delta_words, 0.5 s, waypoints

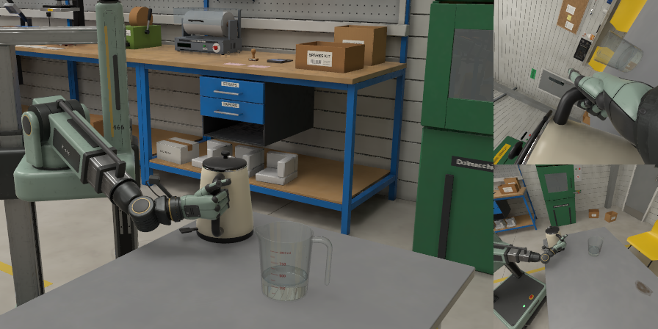R -35 506 1466, 77 -21 60, 61 0 -79, 0, tips 65 95 79, 22 34 63, 5 36 54, -12 36 52. Camera 662, 0 29 96, 100 0 0

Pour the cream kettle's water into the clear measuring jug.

R up 1 away 1 tipaway 1 tipleft 1 open 1t499500500i501502498m500502499r500502499
